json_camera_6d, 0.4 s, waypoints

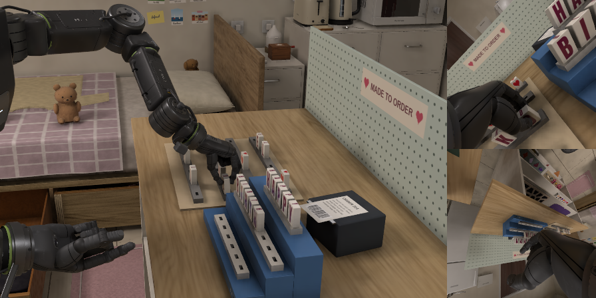R -134 122 754, 96 -28 2, 9 39 92, 29, tips 12 11 104, 12 68 105, 5 37 62, -9 34 56, -18 33 50. L 8 69 1339, 18 90 41, -97 24 -9, 12, tips 12 -23 105, 20 -48 106, 6 -49 105, -8 -33 56, -18 -33 49. Base. Camera 627, 1 -92 -38
{"right": {"position": [-0.134, 0.122, 0.754], "rotation": [0.262, 0.879, -0.398, 0.088, 0.389, 0.917], "gripper": 0.029, "thumb": [0.012, 0.011, 0.104], "index": [0.012, 0.068, 0.105], "middle": [0.005, 0.037, 0.062], "ring": [-0.009, 0.034, 0.056], "little": [-0.018, 0.033, 0.050]}, "left": {"position": [0.008, 0.069, 1.339], "rotation": [0.178, 0.377, -0.909, -0.967, 0.238, -0.091], "gripper": 0.012, "thumb": [0.012, -0.023, 0.105], "index": [0.020, -0.048, 0.106], "middle": [0.006, -0.049, 0.105], "ring": [-0.008, -0.033, 0.056], "little": [-0.018, -0.033, 0.049]}, "base": [0.000, 0.000, 0.000]}

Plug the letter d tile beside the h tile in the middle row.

{"right": {"position": [-0.133, 0.122, 0.753], "rotation": [0.262, 0.881, -0.394, 0.088, 0.384, 0.919], "gripper": 0.029, "thumb": [0.012, 0.011, 0.104], "index": [0.013, 0.068, 0.105], "middle": [0.005, 0.037, 0.062], "ring": [-0.009, 0.034, 0.055], "little": [-0.018, 0.033, 0.050]}, "left": {"position": [0.009, 0.031, 1.320], "rotation": [0.177, 0.377, -0.909, -0.968, 0.232, -0.092], "gripper": 0.000, "thumb": [0.014, -0.038, 0.101], "index": [0.019, -0.043, 0.103], "middle": [0.005, -0.041, 0.102], "ring": [-0.008, -0.033, 0.053], "little": [-0.017, -0.033, 0.047]}, "base": [0.000, 0.000, 0.000]}
